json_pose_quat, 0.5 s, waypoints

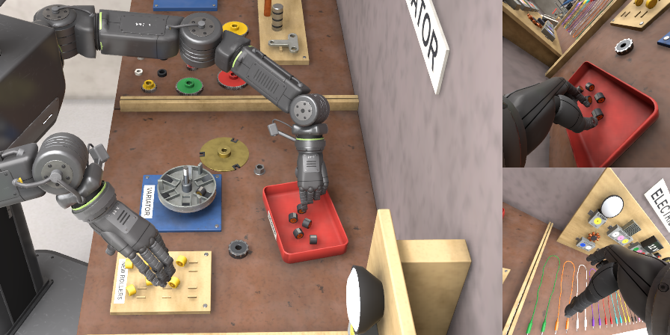R 561 -307 342, 0 0 -100, 100 0 0, 81, tips 13 -10 103, 18 89 104, 3 90 105, -11 90 102, -24 88 86. L 666 178 40, 0 0 -100, -43 90 0, 12, tips 12 -21 105, 12 -57 106, 6 -36 56, -8 -35 49, -18 -33 45. Base. Camera 979 -905 1235, -27 66 -70, 92 39 1
{"right": {"position": [0.561, -0.307, 0.342], "rotation": [0.001, -0.707, -0.707, 0.001], "gripper": 0.081, "thumb": [0.013, -0.010, 0.103], "index": [0.018, 0.089, 0.104], "middle": [0.003, 0.090, 0.105], "ring": [-0.011, 0.090, 0.102], "little": [-0.024, 0.088, 0.086]}, "left": {"position": [0.666, 0.178, 0.040], "rotation": [0.000, -0.223, 0.975, 0.002], "gripper": 0.012, "thumb": [0.012, -0.021, 0.105], "index": [0.012, -0.057, 0.106], "middle": [0.006, -0.036, 0.056], "ring": [-0.008, -0.035, 0.049], "little": [-0.018, -0.033, 0.045]}, "base": [0.000, 0.000, 0.000]}

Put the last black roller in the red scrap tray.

{"right": {"rotation": [0.000, -0.707, -0.707, 0.001]}, "left": {"position": [0.569, 0.141, 0.101], "rotation": [-0.001, -0.096, 0.995, 0.000], "thumb": [0.012, -0.022, 0.105], "middle": [0.006, -0.036, 0.063], "ring": [-0.008, -0.034, 0.054], "little": [-0.018, -0.033, 0.050]}}
